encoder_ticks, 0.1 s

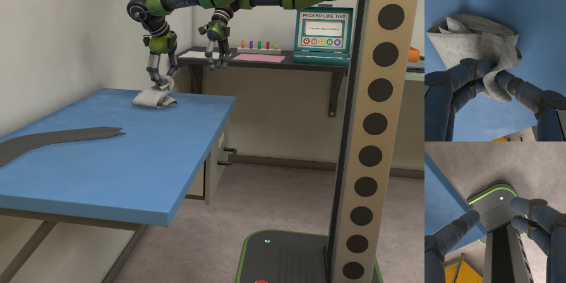R joints 11 -16 104 39 -80 99, 376 -210 892, 0 0 -100, -41 -91 0, 34, tips 0 -26 146, 12 25 147, -12 26 147. L joints -16 17 63 37 -95 69, 500 33 871, 0 0 -100, -58 -81 -1, 0, tips 0 6 141, 12 -8 144, -12 -9 144. Torso joints 796. Base. Camera 113 1319 1127, 17 -93 -32, -98 -18 3
2176,1862,3233,2497,1138,3173,34,0,-26,146,12,25,147,-12,26,147,1866,2242,2768,2470,971,2828,0,0,6,141,12,-8,144,-12,-9,144,796,0,0,2048

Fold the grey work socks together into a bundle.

2176,1862,3233,2497,1138,3172,34,0,-27,146,12,25,147,-12,26,146,1854,2253,2705,2474,1012,2800,0,0,-16,127,12,12,134,-12,12,134,796,0,0,2048
